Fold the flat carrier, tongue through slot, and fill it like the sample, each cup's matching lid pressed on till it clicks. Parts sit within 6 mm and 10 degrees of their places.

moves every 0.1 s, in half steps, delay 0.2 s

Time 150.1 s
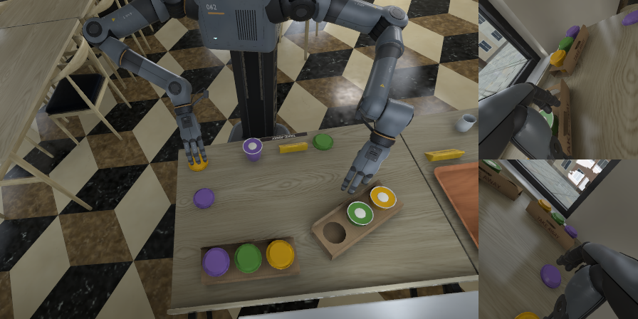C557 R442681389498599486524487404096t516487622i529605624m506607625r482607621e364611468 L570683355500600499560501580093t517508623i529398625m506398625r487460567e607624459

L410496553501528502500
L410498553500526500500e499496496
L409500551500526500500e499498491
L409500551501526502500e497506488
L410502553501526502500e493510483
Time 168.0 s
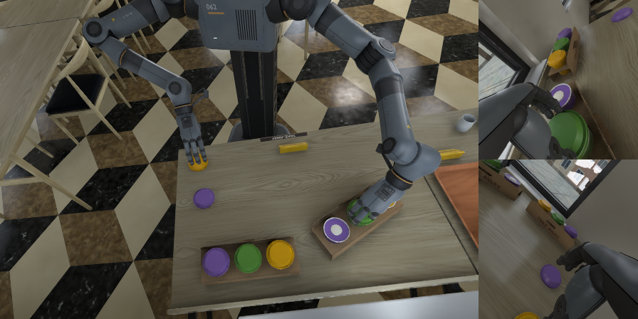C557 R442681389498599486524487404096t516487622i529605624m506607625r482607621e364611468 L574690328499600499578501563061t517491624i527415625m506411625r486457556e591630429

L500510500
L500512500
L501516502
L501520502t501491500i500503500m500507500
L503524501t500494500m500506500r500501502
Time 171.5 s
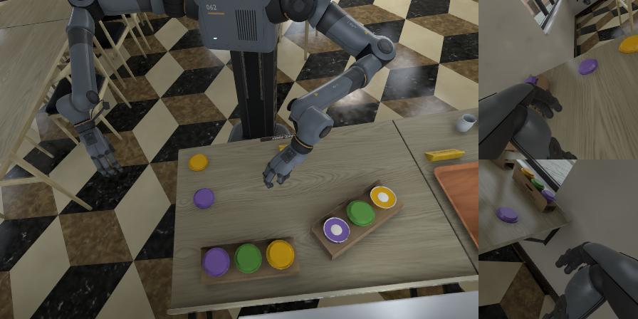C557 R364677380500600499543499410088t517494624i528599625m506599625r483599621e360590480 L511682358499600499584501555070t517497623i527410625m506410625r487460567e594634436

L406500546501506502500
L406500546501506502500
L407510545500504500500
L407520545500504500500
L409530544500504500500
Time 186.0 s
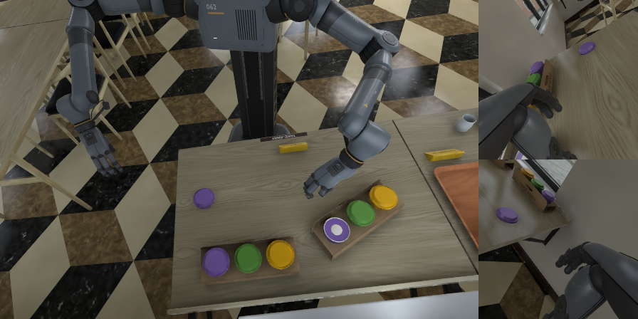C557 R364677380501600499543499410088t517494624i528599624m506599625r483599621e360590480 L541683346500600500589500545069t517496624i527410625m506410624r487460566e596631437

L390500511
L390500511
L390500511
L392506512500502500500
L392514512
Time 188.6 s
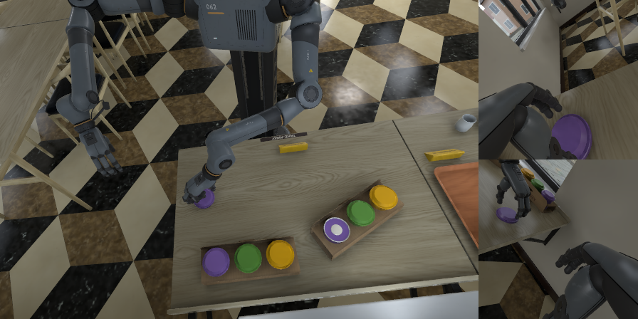C557 R364677380501600499543499410088t517494624i528599624m506599625r483599621e360590480 L442706355499600499590501543069t517496624i527410625m506410624r487460566e538652416

L500516500
L500510500
L500506500
L500504500t500497500i500502500m500503501
Lt500492500i499508500m500509501
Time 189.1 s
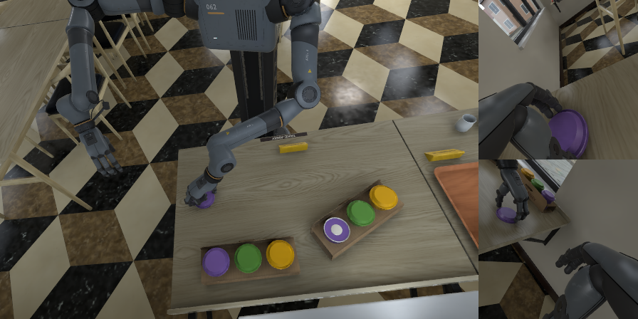C557 R364677380501600499543499410088t517494624i528599624m506599625r483599621e360590480 L443711354499600499590501543069t517496624i527410625m506410624r487460566e537653416

Lt500488500i499511500m500512500
L501504502t500489500i499511500m500512500
Lt500498500i500499500m500499500
Lt501493500i500499500m500499500r500500498
Lr500500497
Lt501492500i500503500m500503500
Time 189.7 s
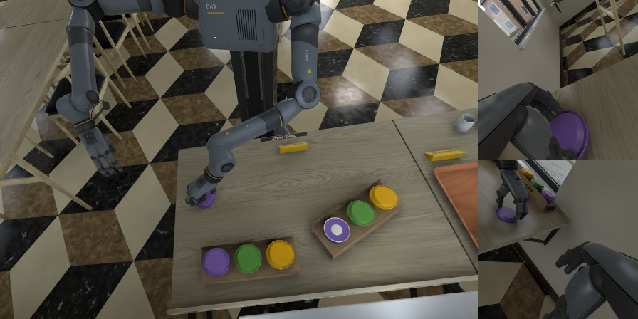C557 R364677380501600499543499410088t517494624i528599624m506599625r483599621e360590480 L442710354498600499590502543059t517493624i527417625m506417625r487460566e537653416

Lm500504499r500500497
hold
hold
L502496499t500494500i500504500r500499498
L506488498
L519470492500498500500
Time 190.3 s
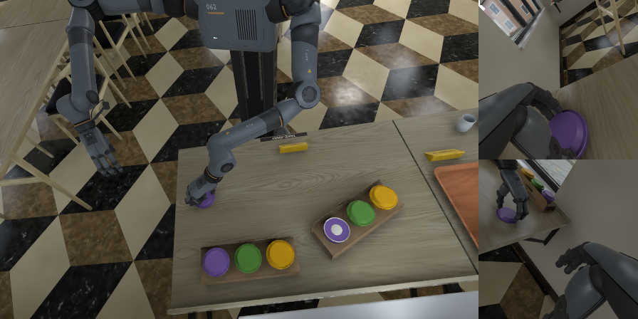C557 R364677380501600499543499410088t517494624i528599624m506599625r483599621e360590480 L443710354499600499590502543059t517491624i527415625m506415624r487460562e537653416

L534452489
L554438481500496500500
L572430474502494499500
L579428471502494499500
L581428470500494500500
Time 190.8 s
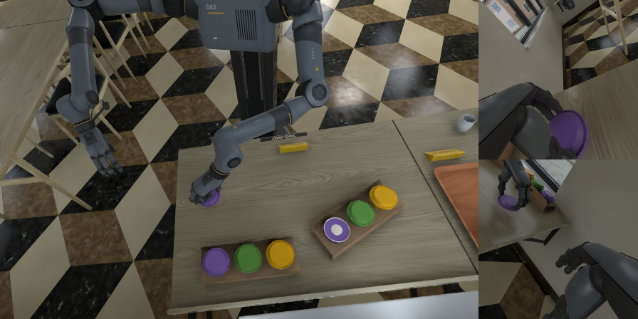C557 R364677380501600499543499410088t517494624i528599624m506599625r483599621e360590480 L454697350499600499589501546059t517491624i527416625m506416624r487459560e547650415

L581428470500494500500
L580428473502494499500
L580430473502494499500
L584438471502494499500
L593458467500494500500
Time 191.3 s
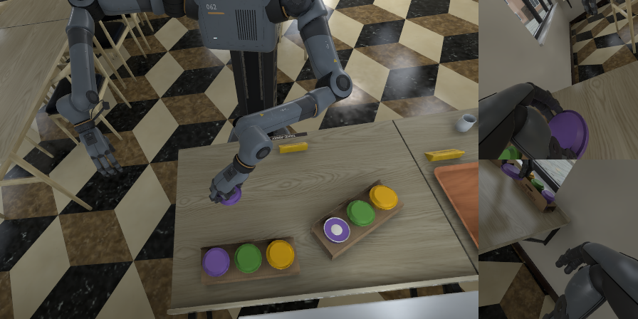C557 R364677380501600499543499410088t517494624i528599624m506599625r483599621e360590480 L473680344499600499587501550059t517491624i527416625m506416624r487459560e559645414

L600480462500494500500
L604494462502494499500
L604498462502494499500
L604500462500494500500
L605502463500494500500
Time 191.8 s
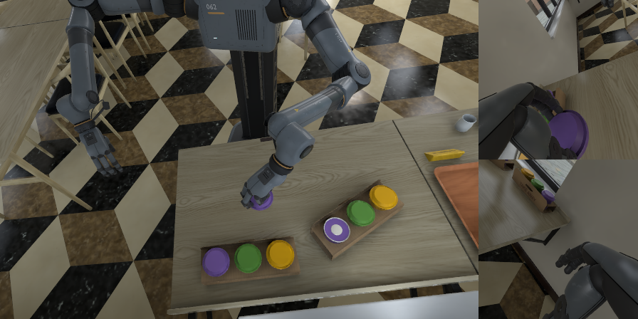C557 R364677380501600499543499410088t517494624i528599624m506599625r483599621e360590480 L499672334499600500584501555059t517491624i527416625m506416624r487459560e572639416

L604506465499494498500
L603510463499494498500
L604514462502494499500
L603514463502494499500
L597512465499494498500
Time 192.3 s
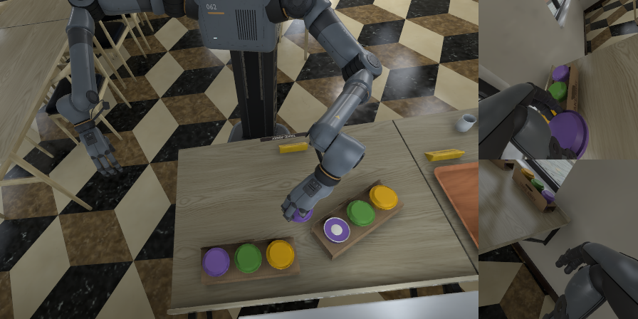C557 R364677380501600499543499410088t517494624i528599624m506599625r483599621e360590480 L527673325499600500581501559059t517491624i527416625m506416624r487459560e580635419

L590512469499494498500
L573512476500494500500
L554514481
L534516487
L519514492
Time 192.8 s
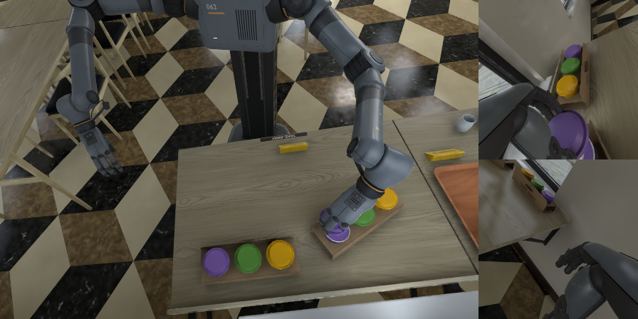C557 R364677380501600499543499410088t517494624i528599624m506599625r483599621e360590480 L550677317499600500577501563059t517491624i527416625m506416624r487459560e580632418

L508508497
hold
hold
L498506501497498499500
L498514501
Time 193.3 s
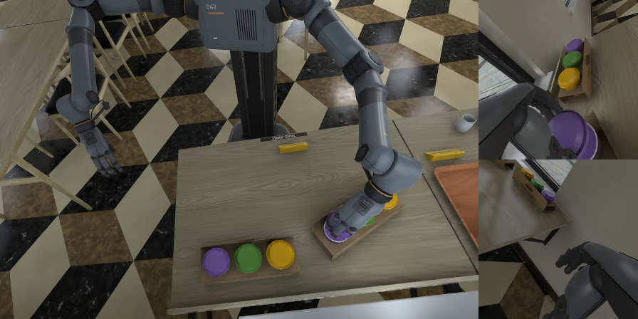C557 R364677380501600499543499410088t517494624i528599624m506599625r483599621e360590480 L554679315499600500577501563059t517491624i527416625m506416624r487459560e579631416

L499522503
L500528500
L500534500
L498534501
L498528501
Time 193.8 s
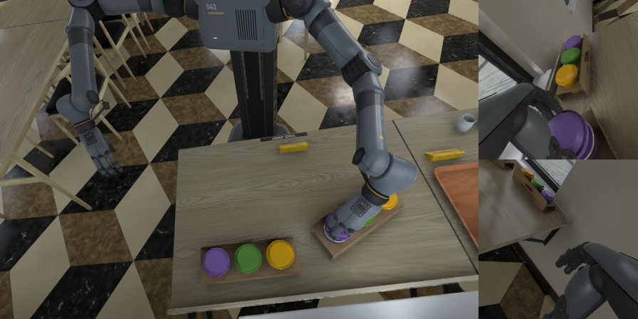C557 R364677380501600499543499410088t517494624i528599624m506599625r483599621e360590480 L554685315499600499577501564059t517491624i527416625m506416624r487459560e579633417

L500518500
L500512500
L500512500
L501512502
L500512500
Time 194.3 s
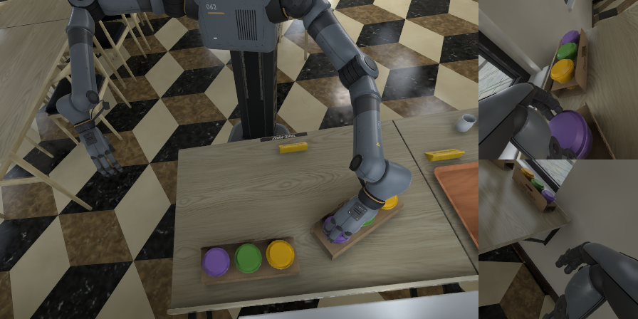C557 R364677380501600499543499410088t517494624i528599624m506599625r483599621e360590480 L554690315499600499577501564059t517491624i527416625m506416624r487459560e577635417

L500512500
L501516502
L503522501
L503526501t501493500m500503501
hold
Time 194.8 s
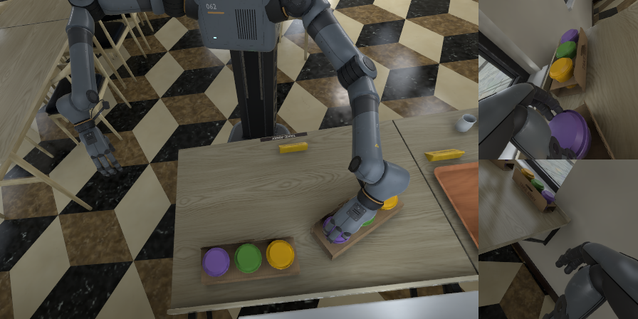C557 R364677380501600499543499410088t517494624i528599624m506599625r483599621e360590480 L554692315500600498577502564058t517490624i527416625m506416624r487459560e576636417

hold
L503512501
L503504501
L503502501
Le504494499
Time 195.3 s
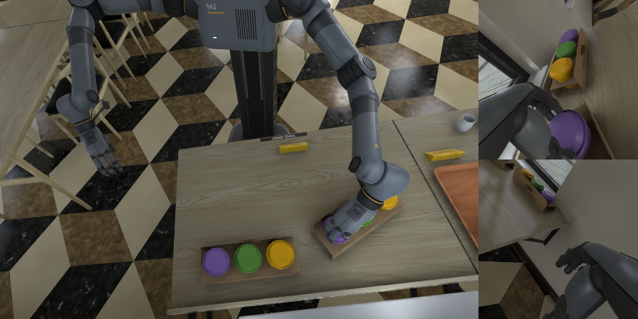C557 R364677380501600499543499410088t517494624i528599624m506599625r483599621e360590480 L554692315500600498577501564058t517490624i527416625m506416625r487459560e576636417

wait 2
Lt500496500m500503500
Lt500499500i500501500m500501500
Lt500501500i500499500m500499500
Lt500501500i500498500m500498500
Lt500502500i500498500m500498500
Lt500503500i500497500m500497500
L500502500t500505500i500496500m500496500
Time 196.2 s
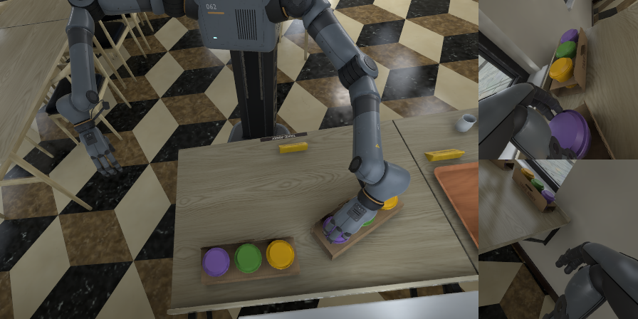C557 R364677380501600499543499410088t517494624i528599624m506599625r483599621e360590480 L554692315500600499577501564060t517491624i527414625m506414625r487459560e577635417

Lt500504500m500495500
Lt500502500i500499500
Li500501500m500497500
hold
L500498500m500501500
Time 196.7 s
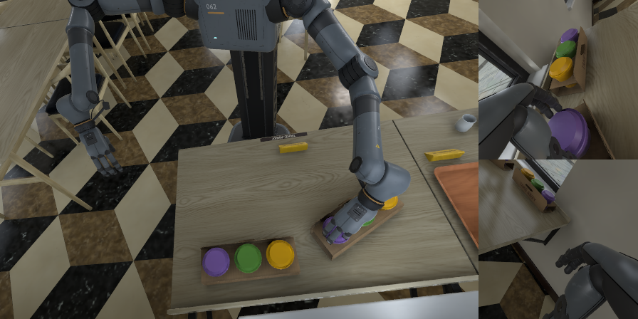C557 R364677380501600499543499410088t517494624i528599624m506599625r483599621e360590480 L554692315500600499577501564069t517496624i527410625m506410625r487459560e577635417

L500494500
L501486502
L505478504r500501502
L521466510500502500500t500501500i500499500r500501504
L538456518t500504500i500496500m500497500r500501505
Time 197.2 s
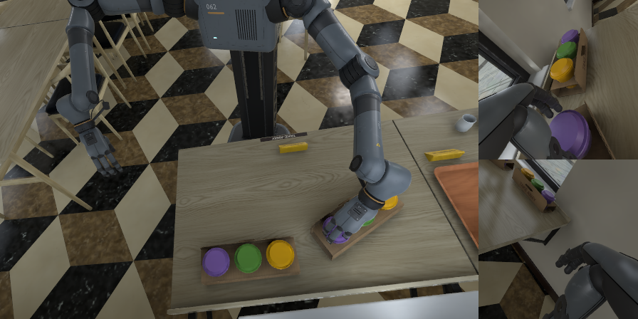C557 R364677380501600499543499410088t517494624i528599624m506599625r483599621e360590480 L554690315500600499577501564069t517496624i527411625m506410625r487459560e577635417

L558450526500502500500t500509500i501491500m500492500r500500504
L570450533501504502500t500509500i501491500m500491500
L577452536
L579460539r500500501
L584476540500504500500
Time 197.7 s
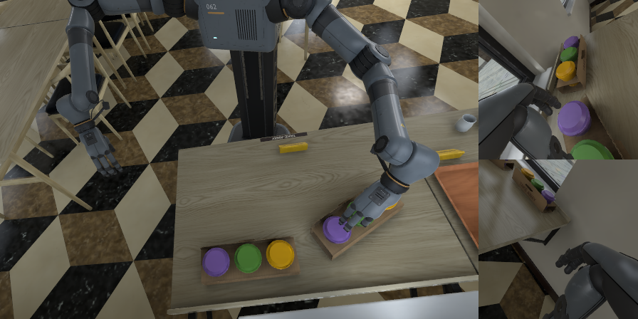C557 R364677380501600499543499410088t517494624i528599624m506599625r483599621e360590480 L567678322499600499578501562086t517505624i528402625m506402625r487460566e586631422

L586490539
L587500541503504501500
L587504541
L585510542502502499500
L584514540500502500500
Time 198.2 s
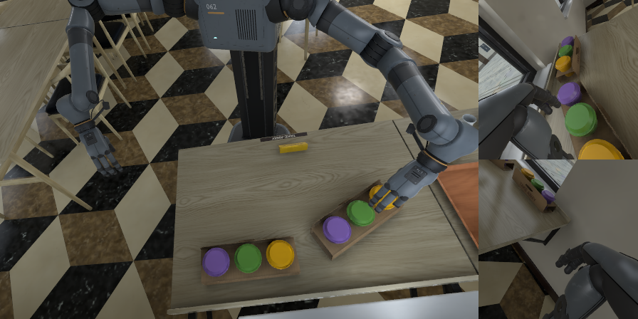C557 R364677380501600499543499410088t517494624i528599624m506599625r483599621e360590480 L592674334499600499580502560088t517506624i528401625m506401625r487460567e595626432

L574514535500504500500
L560512529
L545508521
L532506515
L517504508
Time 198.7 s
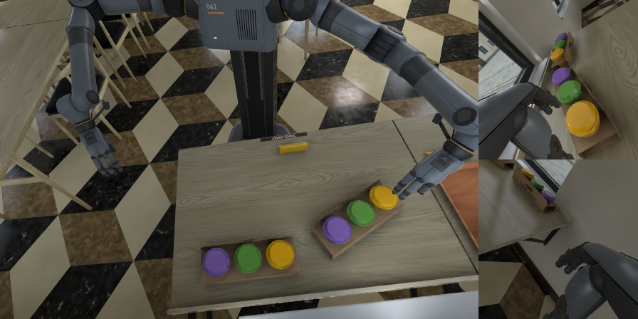C557 R364677380501600499543499410088t517494624i528599624m506599625r483599621e360590480 L609677342498600499581502558088t517506624i528401625m506401625r487460567e597624434

hold
hold
hold
R518502505497502499500t500505500i499494500m500495500r500495500
R535504510494506499500
R550504514493508500500i499494500m500495500r500495500
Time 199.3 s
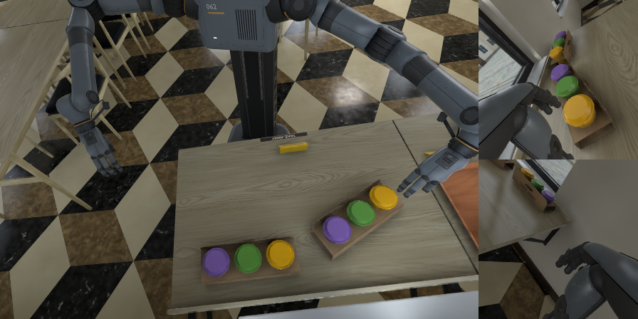C557 R364677380501600499543499410088t517494624i528599624m506599625r483599621e360590480 L612678343499600500581501558088t517506624i528401625m506401625r487460567e598624434

R558504514490510499500t500504500i499494500m500495500r500495500
R560506515490510499500t500504500i499494500m500495500r500495500
R559506513489508498500t500504500i499494500m500495500r500495500
R557506513491508497500t500504500i499494500m500495500r500495500
R552506513492508498500t500504500i499495500m500495500r500495500
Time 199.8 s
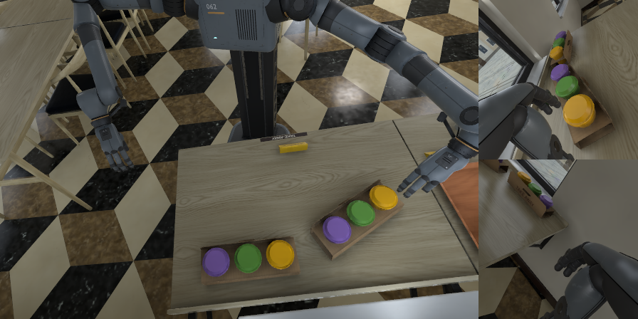C557 R376678383500600492536492407072t517501624i527589625m506591625r483591621e360586485 L612678343499600500581501558088t517506624i528401625m506401625r487460567e598624434

R552506513492508498500t500504500i499495500m500495500r500495500
R565508514489510498500t500504500i500495500m500495500r500495500
R579508517486512497500t500504500i500495500m500495500r500495500
R589508522483514497500t500504500i500495500m500495500r500495500
R598508524482514498500t500504500i500495500m500495500r500495500
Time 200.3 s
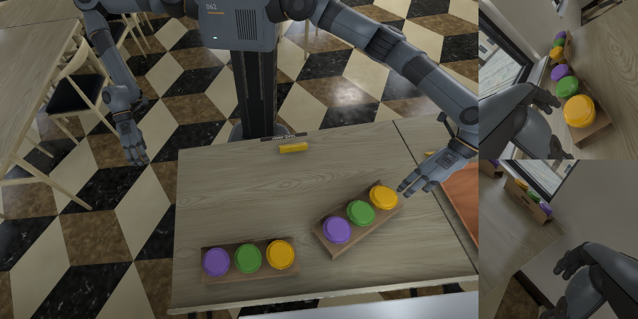C557 R394680387501598483527483405058t517508624i527580625m506583625r484583621e358600493 L612678343499600500581501558088t517506624i528401625m506401625r487460567e598624434

R602510523482514498500t500504500i500495500m500495500r500495500
R605510524482516498500t500504500i500495500m500495500r500495500
R605510524483516497500t500505500i500495500m500495500r500495500
R605510524483516497500t500505500i500495500m500495500r500495500
R603510525483516499500t500505500i500495500m500495500r500495500
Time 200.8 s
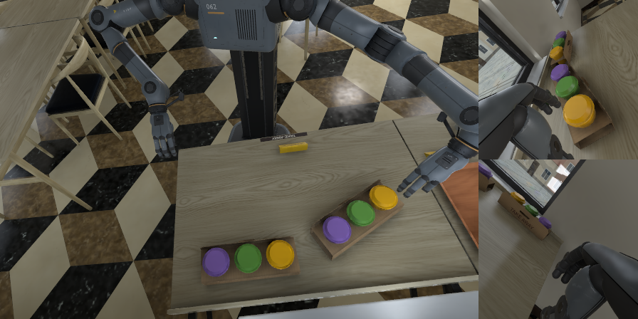C557 R418682392500595469515469406046t517513624i526573625m506576625r485576621e359617495 L612678343499600500581501558088t517506624i528401625m506401625r487460567e598624434

R603510525483516499500t500505500i500495500m500495500r500495500
R603510525483514499500t500505500i500495500m500495500r500495500e565606476
R605512524484514498500t500505500i500495500m500495500r500495500e576598473 Le503492501
R602510523483514497500t500505500i500495500m500495500r500495500e583588476
R597508522484514498500t500505500i500495500m500495500r500495500e585576479
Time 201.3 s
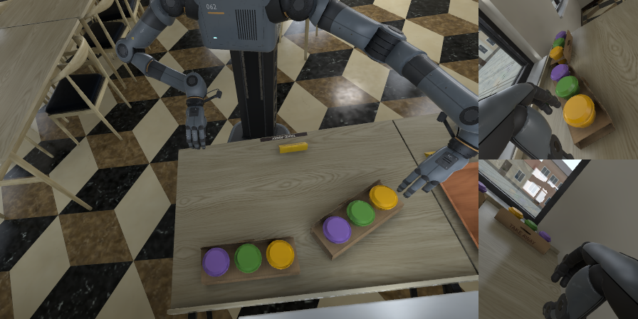C557 R445685398495589454500454411031t517520624i525566625m506568625r485569621e372646491 L612678343499600499581501558088t517506624i528401625m506401625r487460567e598624434

R580508519487512499500t500506500i500495500m500495500r500495500e577560482
R565506514489510498500t500506500i500495500m500495500r500495500e564542488
R545504511492506498500t500506500i500495500m500495500r500495500e548528492
R532502508494504499500t500506500i499495500m500495500r500495500e530516494
R515502504t500506500i499494500m500495500r500495500
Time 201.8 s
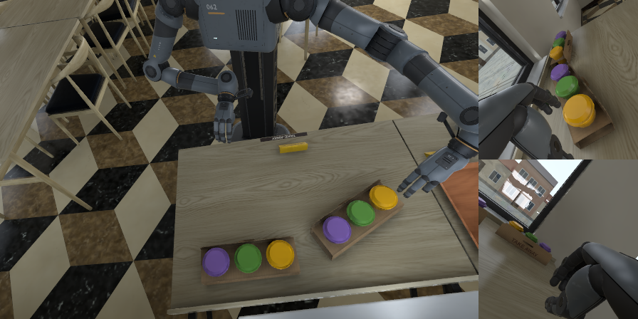C557 R468687403491582444488443419015t517528624i524558625m506561625r486561621e393664486 L613678343499600500581501558088t517506624i528401625m506401625r487460567e598623434

R506500501t500506500m500495500r500494500
Rt500506500m500495500
R500500500t500506500r500497500
Rt500506500
Rt500504498i500498499m500498499 Lm500502499
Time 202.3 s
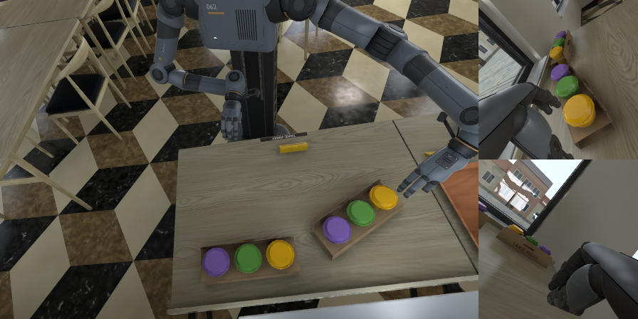C557 R472687404490581442486441420000t517536624i524551625m506553625r487553621e397666485 L612678343499600500581501558088t517506624i528401625m506401625r487460567e598623434

Rt500504498 Lt500502500i500498500m500518496
Rt500503499i500498499 Lt500505499i500496499m500543481
Rt500505499i500497499 Lt500506498i500495499m500547464
Lt500505499i500496499m500535459
Lm500515473
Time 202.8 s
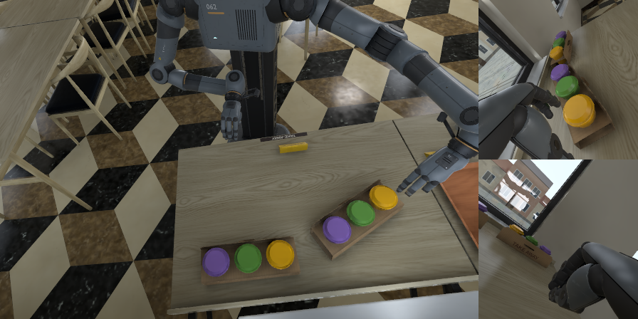C557 R472687404490581442486441420000t517540623i524552625m506551624r487552621e397666485 L612678343499600500581501558081t516508623i529399625m506421620r487460567e598623434

Rt501504499 Lm500504489
Ri500497499 Lm500502494
Lt501500500m500500495
Rt500503499
L498498501
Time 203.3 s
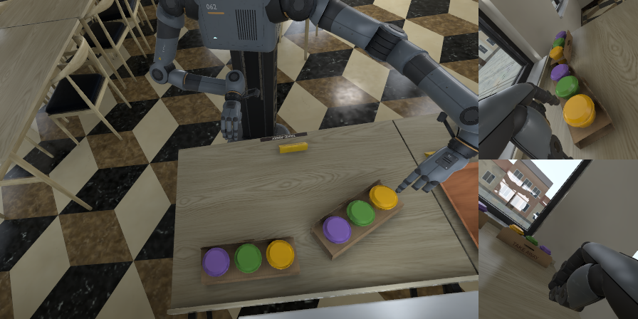C557 R472687404490581442486441420000t517541624i524552625m506551624r487552621e397666485 L612678343499600500581501558071t516513622i529395624m506456579r487460567e598623434

L498498501500502500500 B501500501
L498500501 B502500503
R504500499500498500500t501504499 L497500502 B503500505
L496500505 B504500506
R504500499 L496500505 B505500507
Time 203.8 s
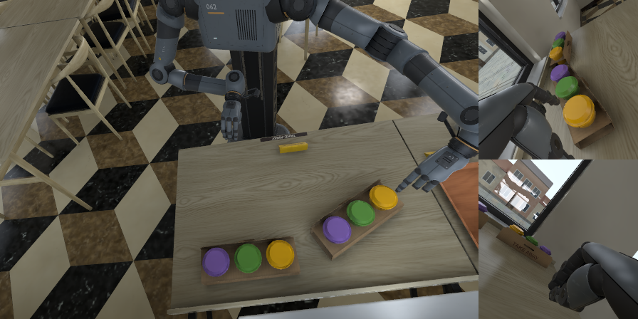C557 R472687403490581442487441420000t516540624i524552625m506551624r487552621e397666484 L612678343499600499582501557071t517513622i529395624m506456575r487460567e598623434

R504500499 L492500503500502500500 B506500509
R504500499500498500500 L488498501500504500500 B506500510
R503500498 L486500500 B507500511
R502500499 L483500499500504500500 B508500511
R503500501 L481500501500504500500 B509500513
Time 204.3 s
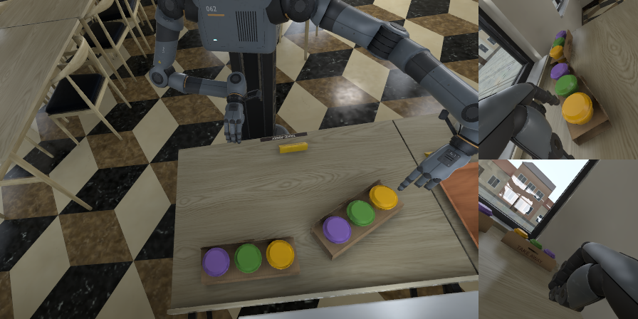C557 R476687400493581442490441420000t517540624i524552625m506551624r487552621e397667479 L614678345499600500581501559071t517513622i529395624m506456575r487460567e600623436

R503500501 L478500500500504500500 B510500514
R504500499500498500500 L478500500500504500500 B510500515
L476500499500506500500 B511500516
R503500501 L473500499500506500500 B512500517
R503500501 L472500497501506502500 B513500518
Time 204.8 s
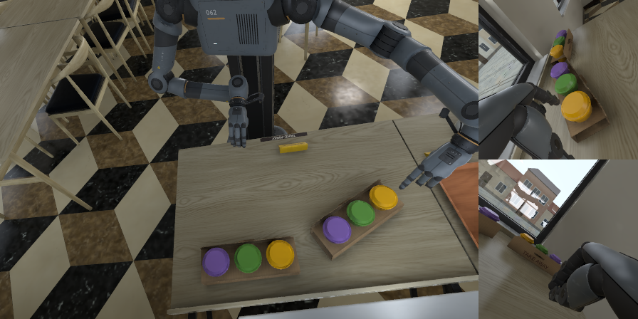C557 R481687395496581441495441419000t517540624i524552625m506551624r487552621e398667469 L616678346499600499580501560071t517513622i529395624m506456575r487460567e603624439

L469500497501508502500 B513500519
R502500499500498500500 L466500496500508500500 B514500520
R503498501 L466500496500508500500 B514500521
R503498501 L464500497500508500500 B515500521
R503500501 L463500496500508500500 B515500522
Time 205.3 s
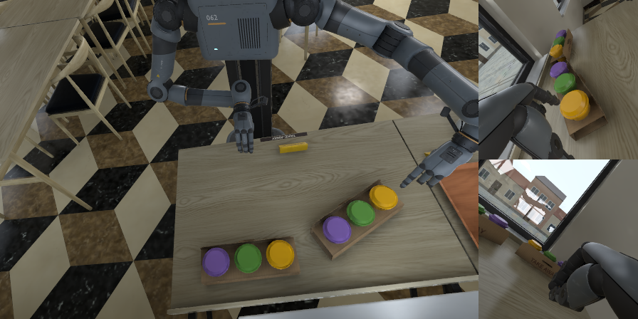C557 R487687388500581441501441419000t517540624i524552625m506551624r487552621e399667456 L617678347499600500580501560071t517513622i529395624m506456575r487460567e605625440

L462498494500508500500 B516500523
R503500501 L461498495500508500500 B516500524
R503500501500498500500 L459500496500508500500 B517500524
R503500501 L458500494498508501500 B517500524
L456500491498510501500 B517501525
